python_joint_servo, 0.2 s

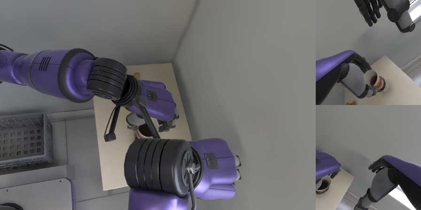R joints 65 14 -71 100 30 -95 72, 764 18 1127, 0 0 -100, 100 0 0, 168, tips 26 -19 216, 37 182 218, 7 183 219, -22 184 213, -49 181 180. L joints 17 14 -25 113 4 -87 25, 711 208 970, -1 0 -100, -100 6 1, 74, tips 26 -29 218, 41 -129 220, 11 -130 219, -18 -74 101, -38 -72 92. Torso joints 693. Camera 529 -57 1776, 26 38 -89, 96 -20 19
right.servo_j([1.130, 0.245, -1.246, 1.740, 0.522, -1.656, 1.257])
right.gripper.move(0.168)
right.move_thumb(0.026, -0.019, 0.216)
right.move_index(0.037, 0.182, 0.218)
right.move_middle(0.007, 0.183, 0.219)
right.move_ring(-0.022, 0.184, 0.213)
right.move_little(-0.049, 0.181, 0.180)
left.servo_j([0.290, 0.238, -0.437, 1.968, 0.077, -1.522, 0.444])
left.gripper.move(0.074)
left.move_thumb(0.026, -0.029, 0.218)
left.move_index(0.041, -0.129, 0.220)
left.move_middle(0.011, -0.130, 0.219)
left.move_ring(-0.018, -0.074, 0.101)
left.move_little(-0.038, -0.072, 0.092)
torso.move(0.693)

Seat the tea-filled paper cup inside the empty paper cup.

left.servo_j([0.257, 0.241, -0.442, 1.931, 0.060, -1.451, 0.449])
left.gripper.move(0.058)
left.move_thumb(0.026, -0.037, 0.217)
left.move_index(0.041, -0.123, 0.219)
left.move_middle(0.011, -0.124, 0.218)
left.move_ring(-0.018, -0.075, 0.098)
left.move_little(-0.038, -0.072, 0.091)
